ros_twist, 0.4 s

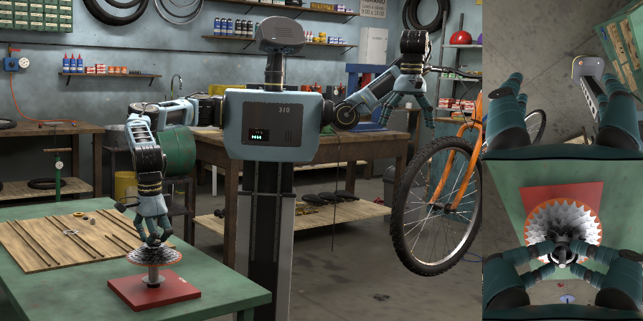R 585 -297 129, -4 8 -100, -85 -53 -1, 17, tips 19 -17 109, 19 17 109, -19 18 109, -19 -19 109. L 353 369 444, 0 0 -100, 0 -100 0, 112, tips 19 66 131, 19 -66 131, -19 -66 131, -19 66 131. Base. Camera 1946 -57 595, -98 -2 -17, -3 100 4

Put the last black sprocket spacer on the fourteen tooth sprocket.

right_twist: {linear: {x: -0.003, y: 0.005, z: -0.007}, angular: {x: 0.00, y: 0.00, z: 0.00}}
right_gripper: {position: 0.002}
right_thumb: {thumb_x: 0.000, thumb_y: 0.000, thumb_z: 0.000}
right_index: {index_x: 0.000, index_y: 0.000, index_z: 0.000}
right_middle: {middle_x: 0.000, middle_y: 0.000, middle_z: 0.000}
right_ring: {ring_x: 0.000, ring_y: 0.000, ring_z: 0.000}
left_twist: {linear: {x: 0.000, y: 0.000, z: 0.000}, angular: {x: 0.00, y: 0.00, z: 0.00}}
left_gripper: {position: 0.112}
left_thumb: {thumb_x: 0.000, thumb_y: 0.000, thumb_z: 0.000}
left_index: {index_x: 0.000, index_y: 0.000, index_z: 0.000}
left_middle: {middle_x: 0.000, middle_y: 0.000, middle_z: 0.000}
left_ring: {ring_x: 0.000, ring_y: 0.000, ring_z: 0.000}
cmd_vel: {linear: {x: 0.000, y: 0.000}, angular: {z: 0.000}}
